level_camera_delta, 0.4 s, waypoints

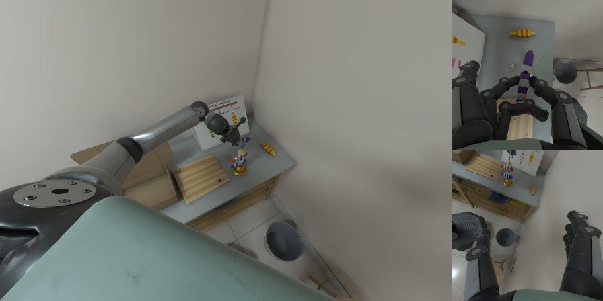R 568 339 75, -34 65 68, 66 -35 66, 126, tips 0 -75 145, 23 74 147, 0 74 147, -23 74 147. L 77 589 525, 50 81 30, 49 3 -87, 12, tips 0 10 145, 23 -84 142, 0 -19 145, -23 22 97. Base. Head 23 52. Camera 887, 0 78 62, 100 0 0

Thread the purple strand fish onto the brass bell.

R499500500500500500500 L500511499500500500488t500492497i500500500m500509497r500500500 B500500500
